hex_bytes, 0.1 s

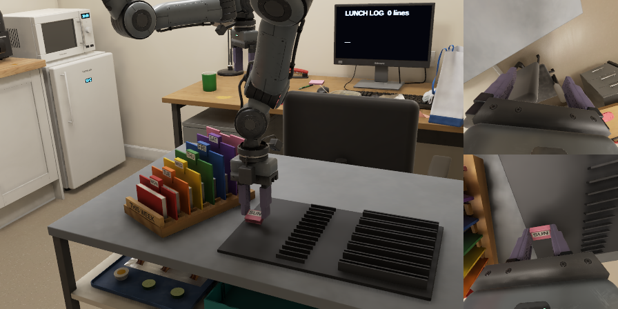R 33 529 1013, 1 100 -7, 89 -4 -46, 39. L 31 323 1563, 0 100 0, -42 0 91, 94. Base. Camera 1410, -1 36 93, 100 4 0

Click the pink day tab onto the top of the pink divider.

7B78087EC7E893C837AE2800800800800800800000800800800
